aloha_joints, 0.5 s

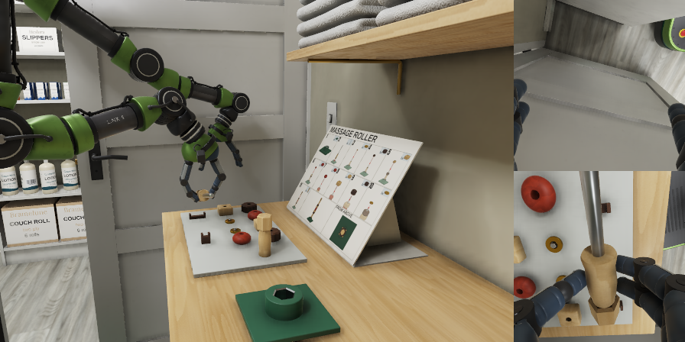R joints -18 -14 117 -21 -65 -146, 435 -138 121, 5 3 -100, -97 22 -4, 23, tips 0 -19 145, 12 20 147, -12 21 147. L joints 2 48 28 -1 -116 -2, 637 242 108, 0 0 -100, -100 0 0, 126, tips 0 75 145, 12 -74 147, -12 -74 147. Torso joints 816. Base. Camera 141 -995 378, 45 87 -22, 89 -46 -1
[0.033, 0.834, 0.485, -0.024, -2.017, -0.037, 1.00, 0.000, 0.075, 0.145, 0.012, -0.074, 0.147, -0.012, -0.074, 0.147, -0.322, -0.245, 2.034, -0.361, -1.140, -2.543, 0.18, 0.000, -0.019, 0.145, 0.012, 0.020, 0.147, -0.012, 0.021, 0.147, 0.816, 0.000, 0.000, 0.000]

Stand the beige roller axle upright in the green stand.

[0.033, 0.835, 0.483, -0.024, -2.016, -0.037, 1.00, 0.000, 0.075, 0.145, 0.012, -0.074, 0.147, -0.012, -0.074, 0.147, -0.196, -0.294, 2.030, -0.757, -1.169, -2.813, 0.06, 0.000, -0.009, 0.142, 0.012, 0.013, 0.144, -0.012, 0.013, 0.144, 0.816, 0.000, 0.000, 0.001]
